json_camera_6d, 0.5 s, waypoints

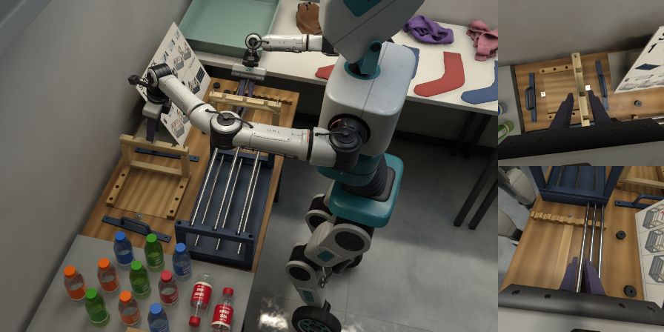R -21 -233 2073, -15 94 30, -97 -19 11, 18. L -321 -110 1739, -22 61 76, 22 -73 65, 37. Base. Camera 2174, 4 -66 -75
{"right": {"position": [-0.021, -0.233, 2.073], "rotation": [-0.166, 0.273, -0.948, -0.975, -0.192, 0.115], "gripper": 0.018}, "left": {"position": [-0.321, -0.110, 1.739], "rotation": [-0.949, -0.313, -0.029, 0.220, -0.727, 0.651], "gripper": 0.037}, "base": [0.000, 0.000, 0.000]}

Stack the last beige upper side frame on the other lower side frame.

{"right": {"position": [-0.021, -0.230, 2.075], "rotation": [-0.165, 0.272, -0.948, -0.975, -0.192, 0.115], "gripper": 0.018}, "left": {"position": [-0.324, -0.091, 1.763], "rotation": [-0.946, -0.322, -0.036, 0.220, -0.722, 0.656], "gripper": 0.037}, "base": [0.000, 0.000, 0.000]}
